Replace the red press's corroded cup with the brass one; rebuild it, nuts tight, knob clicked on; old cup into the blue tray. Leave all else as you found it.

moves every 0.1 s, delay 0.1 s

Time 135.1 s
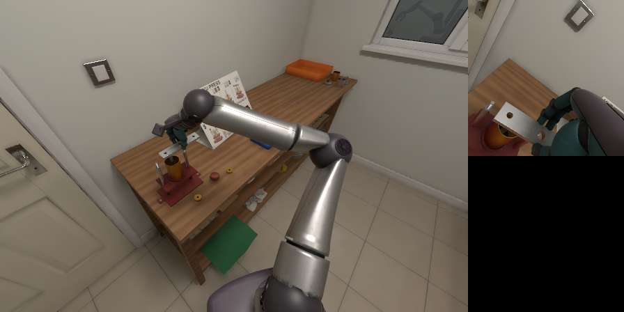C544 R449603371495600507428491569025t515523625i524562626m506562625r490543556l478542551e555581338

R482515502494499497500e476504509
R496512500e494505504
hold
hold
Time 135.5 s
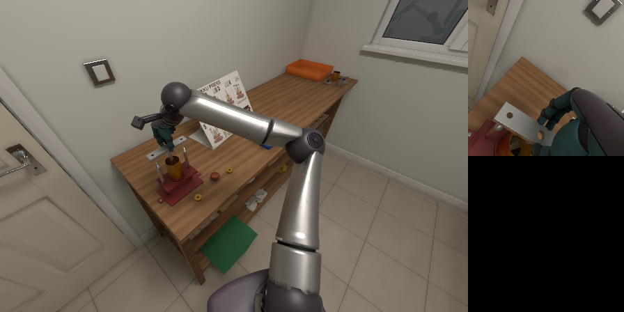C544 R442607372499600499427499569025t515523625i524562626m506562625r490543556l478542551e549582341

hold
hold
hold
R502499499
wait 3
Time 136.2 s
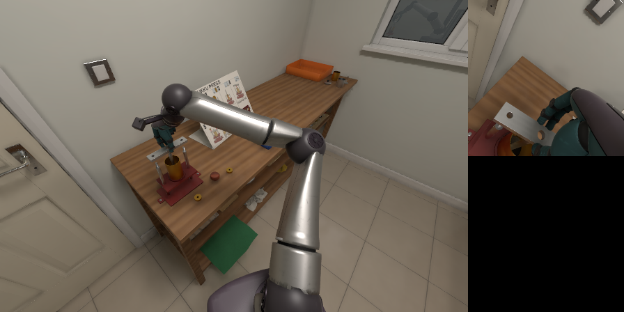C544 R443607372498600500427499569025t515523625i524562626m506562625r490543556l478542551e549582341

R501503499
R501507499
R501510499
R501509499
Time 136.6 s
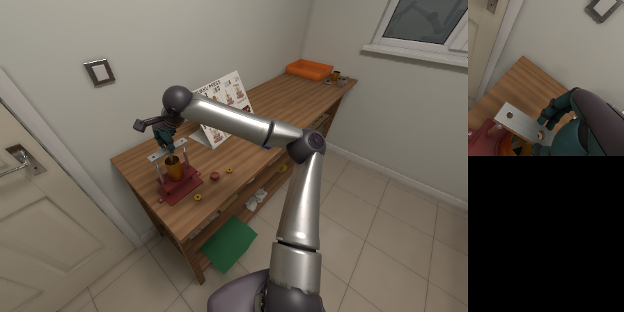C544 R443609372499600500427499569025t515523625i524562626m506562625r490543556l478542551e550583341

hold
R501502499
R501500499
hold
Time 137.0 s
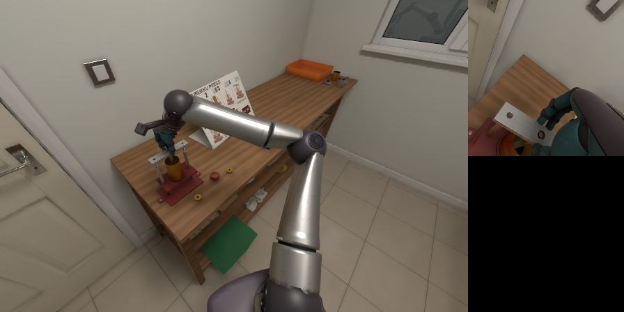C544 R443611372498600500427499569025t515523625i524562626m506562625r490543556l478542551e550583341

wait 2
R501501499499499500500
R501503499
R501504499
R501504499
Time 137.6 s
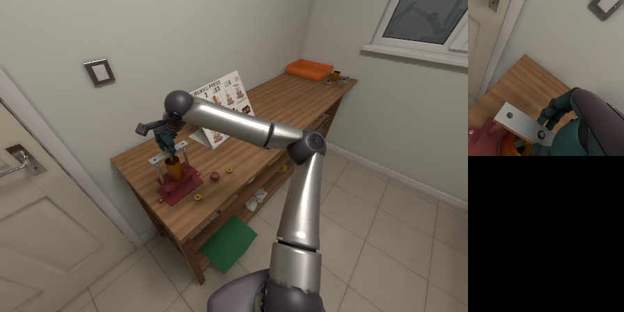C544 R443612372498600499427500568025t515523625i524562626m506562625r490543556l478542551e550584341

R501503499
R501502499
R501503499
R501504499e499505503
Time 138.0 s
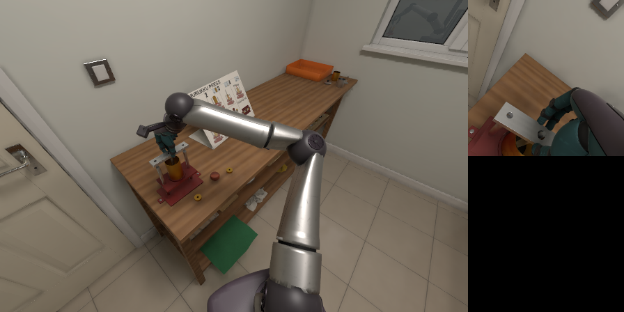C544 R443614372499600499427500568025t515523625i524562626m506562625r490543556l478542551e551584341

R501505499
R500505499
R501506499
R501506499
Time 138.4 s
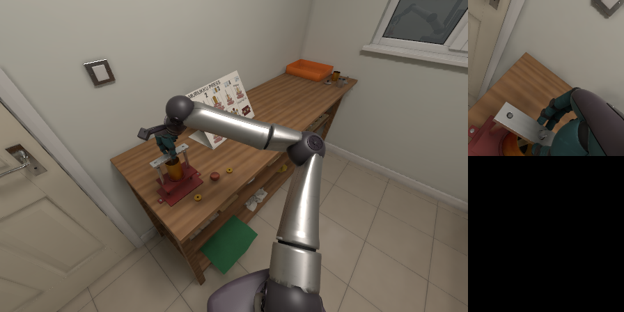C544 R443616372499600499427500568025t515523625i524562626m506562625r490543556l478542551e551586342

R501506499
R501505499
R501505499
R501505499
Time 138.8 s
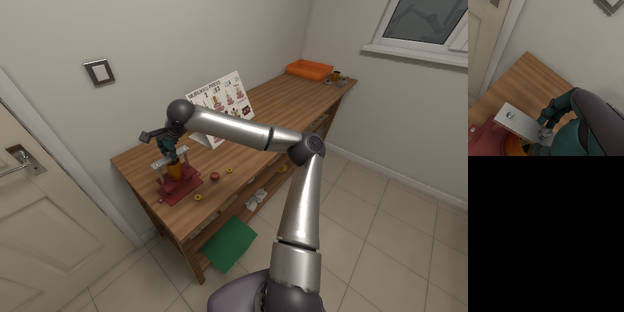C544 R443618372498600499427500568025t515523625i524562626m506562625r490543556l478542551e551586342

hold
hold
R501500499
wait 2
Rt501512498i499494498m500495498
Rt500499500i500499500m500499500
Rt500498500i500502500m500502500
Rt500496500i500504500m500504500
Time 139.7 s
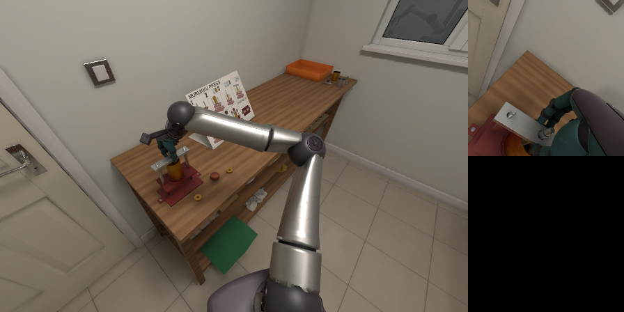C544 R443619372498600499427500568027t515521625i524563626m506563625r490543556l478542551e551587342

Rt500491500i500515500m500513500r500499502l500499501
R501500499t500490499i500516499m500514500r501496503l501497503
Rt500497499i500510499r500499505l501498505
Rt500502500r500499504
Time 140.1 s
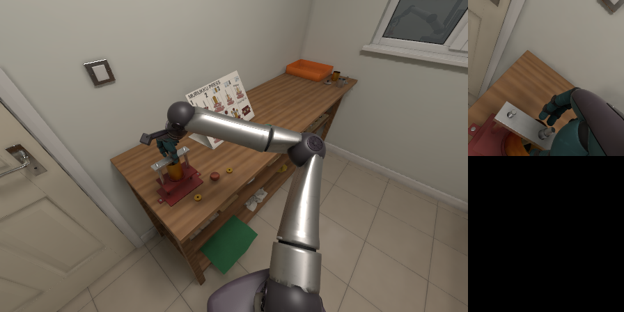C544 R443619372499600499427500568051t514512624i524579625m506578625r490540559l479539554e552587342

Rm501501500r500501505l500500502
Rl500501503
R501495499r500500503l500500504
R501488499r500500502l500500502
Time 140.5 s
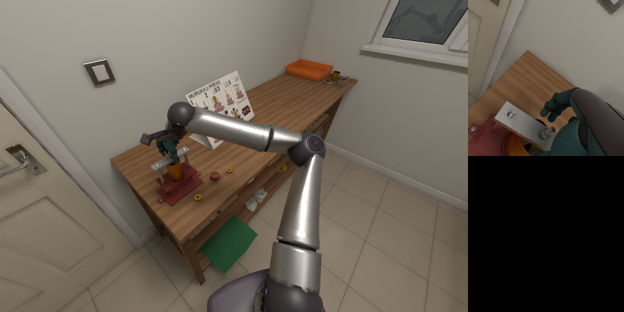C544 R443619372499600499427500568049t515515625i524579625m507579625r490541564l478539557e552587342

R501480499l501500501e495495499
R500475499r500499501
R500478499r500499501
R500486499
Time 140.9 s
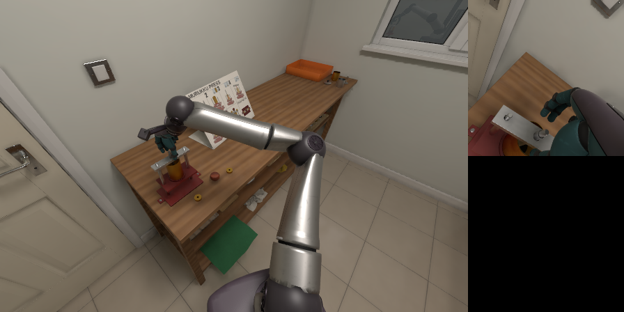C544 R443613372498600499427500568049t515515625i524579625m507579625r490540566l479539559e550584341

hold
hold
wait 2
Rt500497500i499504501m499495498
Rt500489501i497513502m498483489
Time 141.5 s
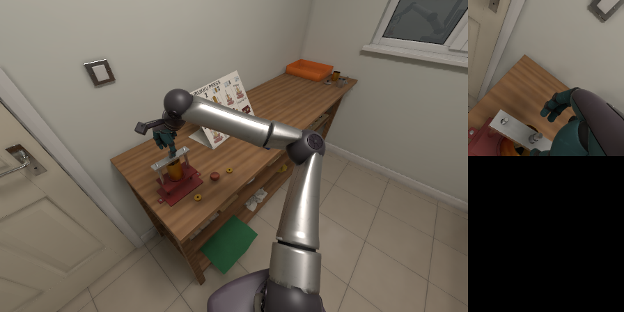C544 R443611372499600499427500568049t515515625i524580625m506577625r490540566l479539559e550584341

Rt500480500i494521500m499470471
Rt501477498i494521497m500473458
Ri495513497m501486466
Ri497506498m501496481
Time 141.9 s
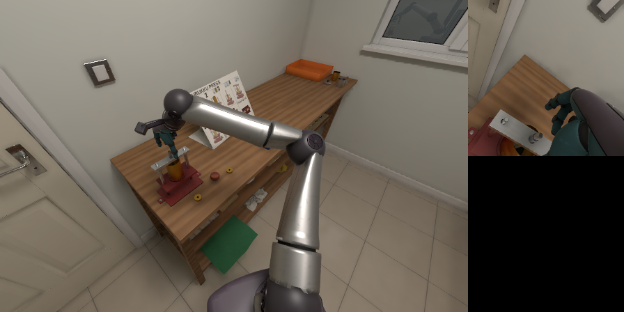C544 R443611372499600499427500568066t515493624i517602625m505545587r490540566l479539559e550584341

Rm501499492
Rt500499500
hold
hold
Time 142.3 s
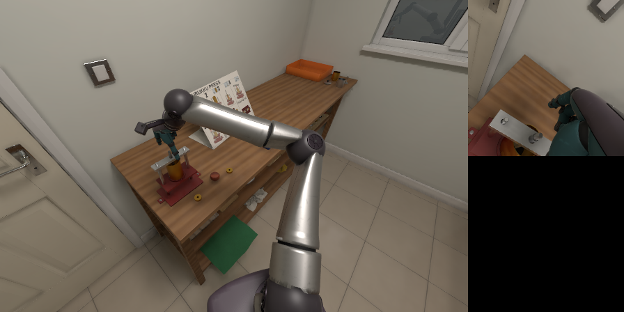C544 R443611372499600499427500568071t515488623i515604624m506544574r490540566l479539559e550584341

R508494501503503501500t500511501i500488501
R515489503507506503500
R528490507511510506500t500513500i500488500e532494487
R538498511513513508500t500512500i500490500e544498483
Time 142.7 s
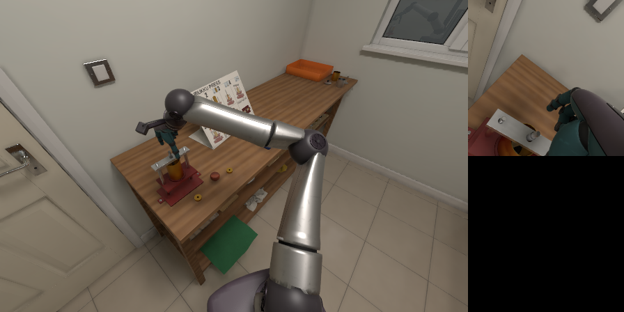C544 R445609373497600503430495571055t515498624i515592626m506544574r490540566l479539559e555582339

R545507515514515510500t500513500i500488500e550504481
R548514516513516510500t500514500i500488500e551507479
R551520516510518510500t500507500i500494500e548511479
R553526517506519508500t500505500i500496500m500500499e544512479
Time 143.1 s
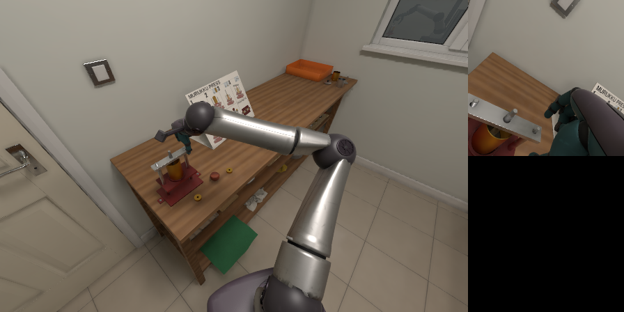C544 R462612380487597522448474581031t515515624i515577626m506544574r490540566l479539559e572583332

R553531518502520507500t500501500i500497500m499500500e538515482
R552535519499520506500t500503500e532516484
R550540519497520505500t500501500i500497500m500500501e526517487
R547542518495520503500t500509499i500490498m500500499r500500499l500500499e522516490
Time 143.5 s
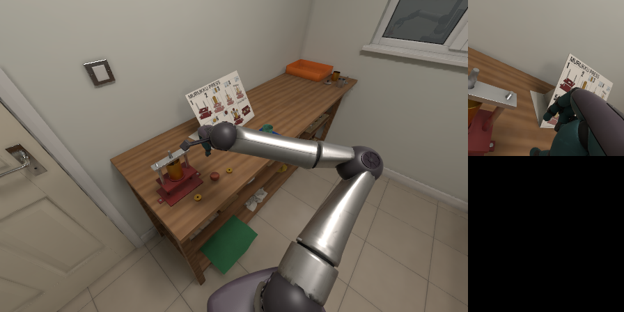C544 R480624386485595526470471591027t515517624i515575626m506544574r490540566l479539559e584589326

R541543516491519500500t500502500i499500500m501500500r499500500l500500501e511513497
R534543514488518498500r500500501e502509503
R526544512486517496500i500505501m500500501r500500501e493506509
R520543510485516494500e487505514
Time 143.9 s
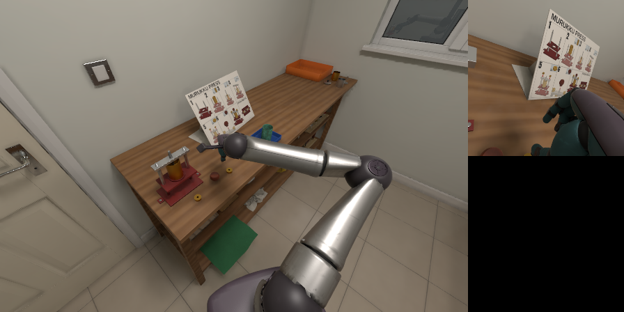C544 R491637391489598519489480597024t515520624i515574626m507544574r490540566l479539560e586593326

R513538506486514494500e484503515
R508531504488511494500e483503515
R504523502491508495500e486503512
R502516501494505496500
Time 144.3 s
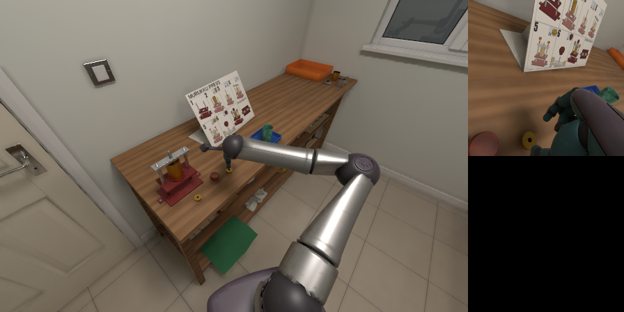C544 R496650393497600504503496600025t515519624i515574626m506544574r490540566l479539560e581594331

R501509500497503498500
hold
R500500499
hold
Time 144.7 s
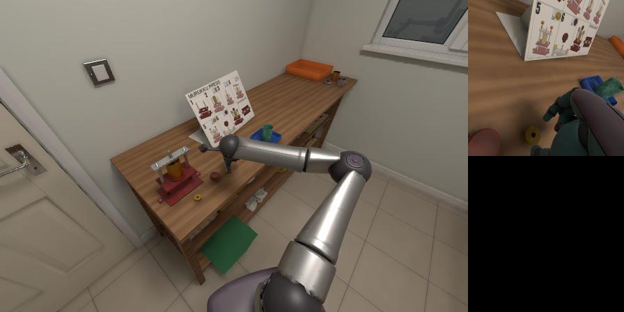C544 R497653393500600500507500600025t515519624i515574626m506544574r490540566l479539560e580595332

hold
hold
hold
R499499499
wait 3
R500508499
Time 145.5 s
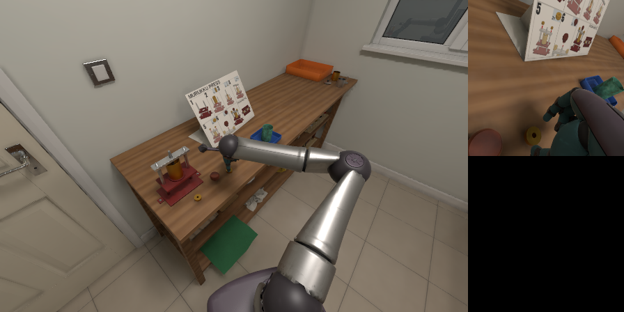C544 R496653393500600500507500600025t515519624i515574626m506544574r490540566l479539560e579594332

R500516499
R500521499
R500519499e500511504
R500512499
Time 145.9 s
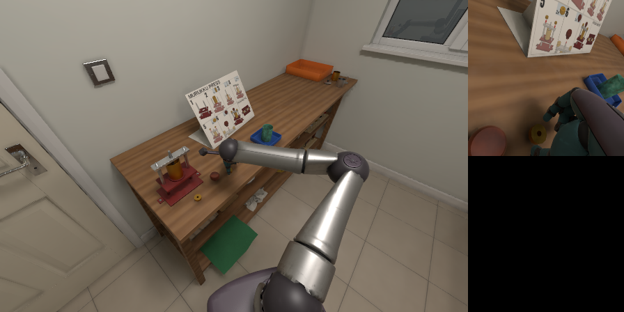C544 R496660393500600500507500600025t515519624i515574626m506544574r490540566l479539560e579597333

hold
R500501499
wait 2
Rt500505500i500494500
hold
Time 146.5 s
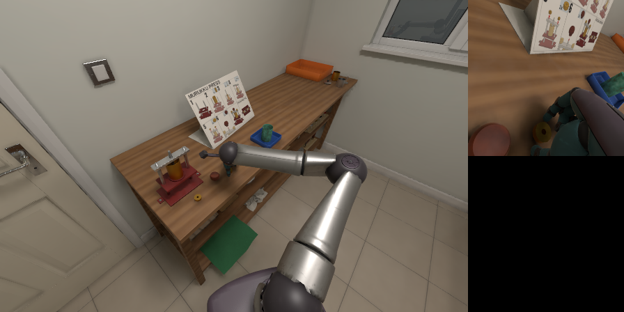C544 R496661393500600500507500600025t515520624i515574626m506544574r490540566l479539560e579598333

Rt500505500i500494500
Rt500504500i500494500
Rt500504500i500494500
Rt500504500i500498499
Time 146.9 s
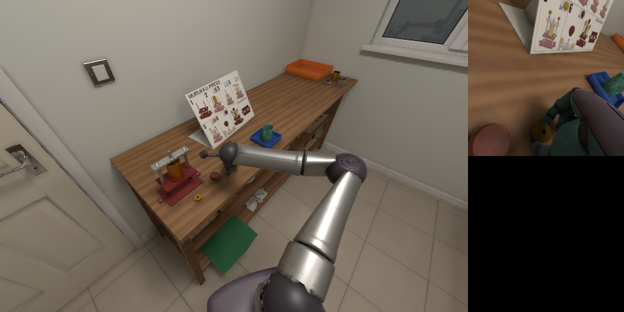C544 R496661393500600500507500600015t515525624i515567626m506544574r490540566l479539560e579598333

Rt500504499i500494498m500500499r500500499l500500499
Rt500509498i501488497m500500497r500500497l500500497
Rt501514496i502484496
Rm500500497r500500497l501500497
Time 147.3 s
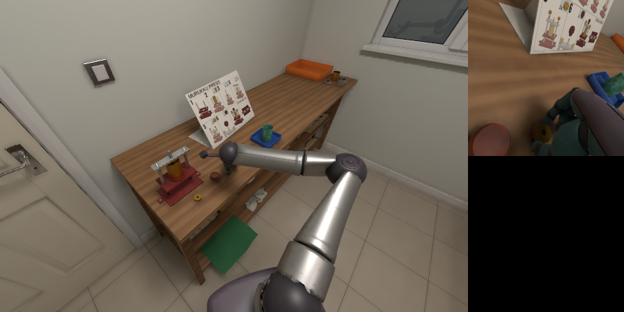C544 R496661393500600500507500600014t515526624i515565625m506544572r490540564l479539558e579598333

R500495499t501516496i502485496m500500497r500500497
R500489499t501515496m500500497r500500497l501501498
R501482499m500500497r500500497l500500498
R501478499
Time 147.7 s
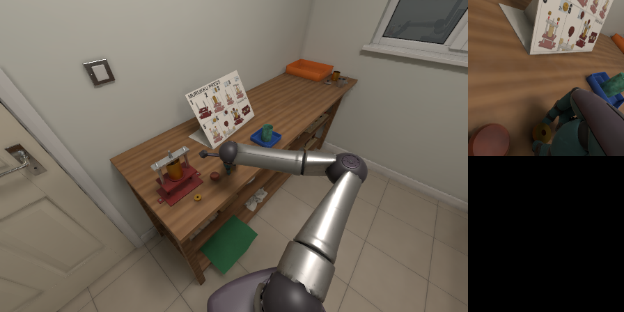C544 R496659393500600500507500600013t515526624i515565626m506544569r490540561l479540555e579596333

R501481499m500500497r500501497l500500498
R500488499e500497499
Rm500500497r500501498l500501498e500501501
R500498499
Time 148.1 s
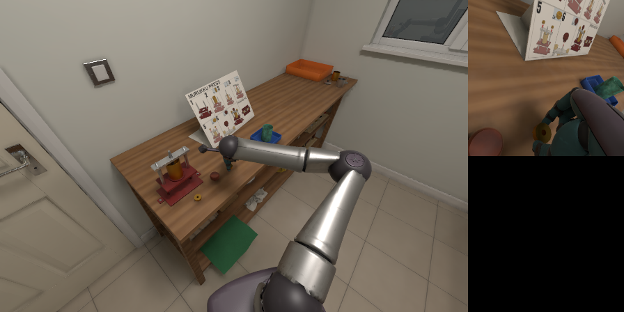C544 R496653393500600500507500600013t515526624i515565626m507544565r490541558l479540553e579594332

Rm500501498r500501499
Rm500501498l500501499
R500498499501500500500
R500492499503499501500r499501499
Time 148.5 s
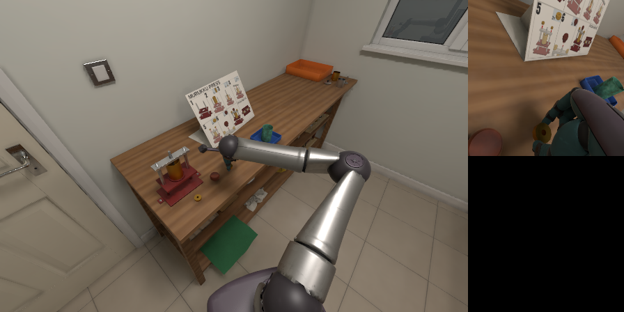C544 R496653393500600500507500600014t515526624i515565626m507545563r490542557l478542551e579595332

R499484498507497503500
R497473496511495505500e513495488
R494464494515494506500e515494485
R487456493518492507500e513493486
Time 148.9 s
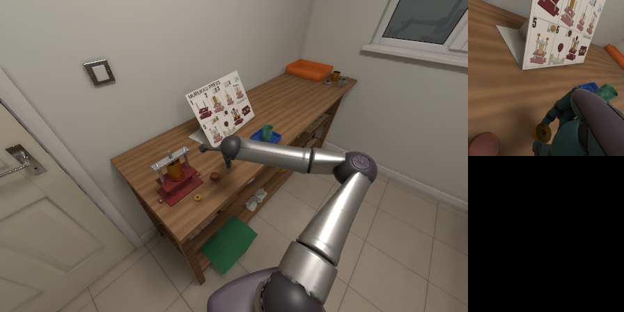C544 R495646393495599511503489599014t515526624i515565626m507545562r490542556l478542551e583593329

R481452491518491506500e508490488
R473449490514490504500e498486495
R466449489510490502500e488482501
R460451488505489499500e478478506
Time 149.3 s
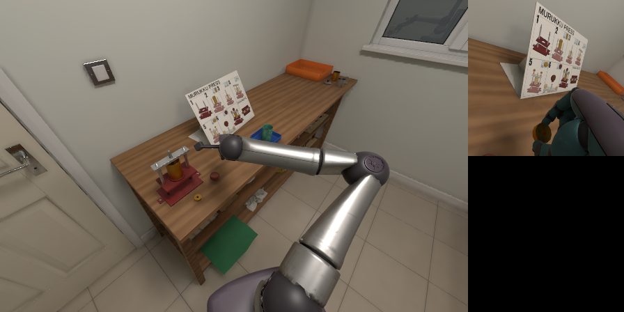C544 R487629391488595527493472596014t515526624i515565626m507545562r490542556l478542551e583588326

R456454487502489498500e471478509
R452457487498489496500e464478513
R450460487493489494500e456479516
R450466489488490492500e449481518
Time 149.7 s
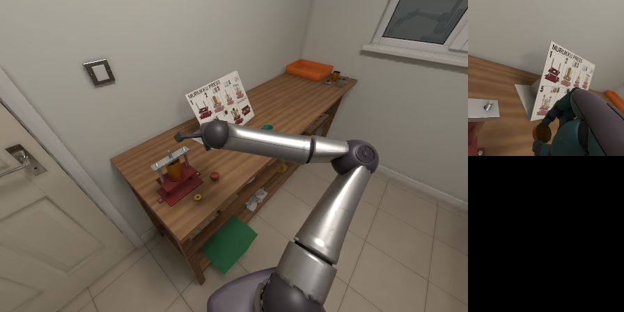C544 R469613386490597523478475594014t515526624i515565626m507545562r490542556l478542551e572581330

R453473490485491491500e446485518
R457484491484491491500e447491517
R463494491484492492500e452498516
R476505494489495495500
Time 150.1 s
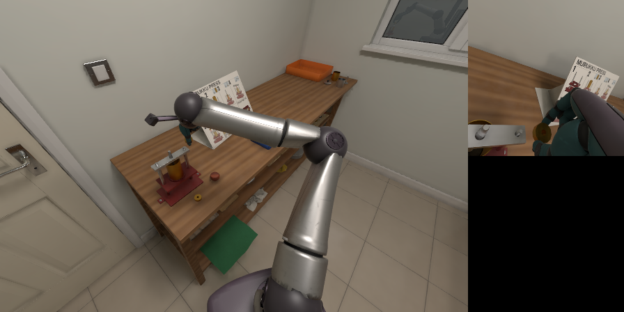C544 R456608383497600506468494594014t515526624i515565626m507545562r490542556l478542551e554577336

R488512496494497497500
R498511498498499499500
hold
hold
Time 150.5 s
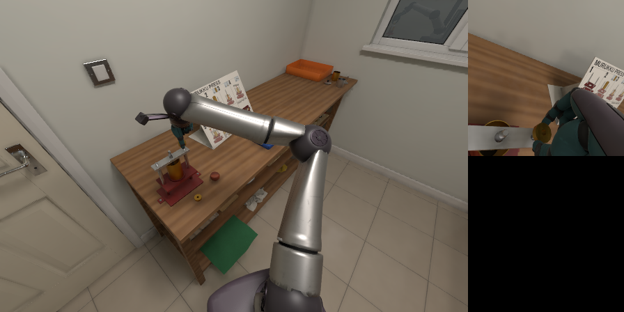C544 R453611382500600500465500594014t515526624i515565626m507545562r490542556l478542551e550578338

hold
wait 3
Rt500515496i503484495r500501499
hold
hold
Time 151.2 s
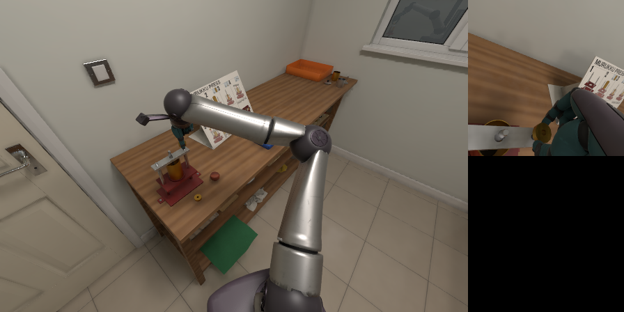C544 R453611382500600500465500594014t514526624i516565626m507545562r490543556l478542551e550578338

R502500500
R502502500
R502503500
R501504499
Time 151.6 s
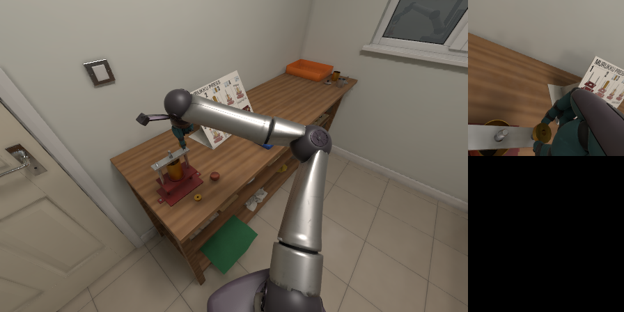C544 R453612382500600500465500594014t514526624i516565626m507545562r490543556l478542551e551578338

R501505499
R501505499
R501505499
R501505499
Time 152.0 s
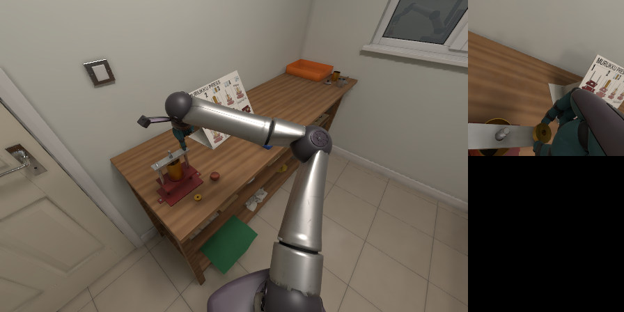C544 R453614382500600500465500594014t514526624i516565626m507545562r490543556l478542551e551578338

R501504499
hold
Rt502514496
hold
